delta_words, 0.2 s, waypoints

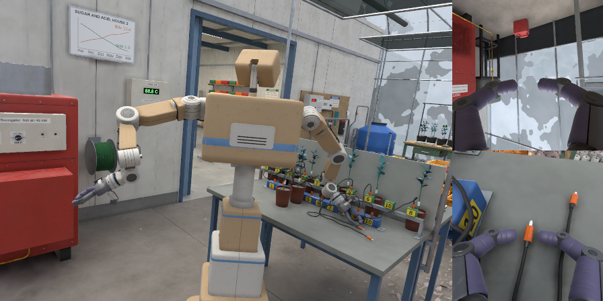R 759 604 1445, 59 57 -56, -69 0 -73, 24, tips 0 -21 130, 0 20 131. L -546 455 1081, -84 51 -22, 25 0 -97, 25, tips 0 21 130, 0 -20 131. Base. Camera 625, 2 18 98, 100 -9 0

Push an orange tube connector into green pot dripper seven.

R right 1 down 15 near 3 tipright 1 open 1t500500500i500501500 L down 1 tipaway 0 close 1t500500500i500499500 B500500500
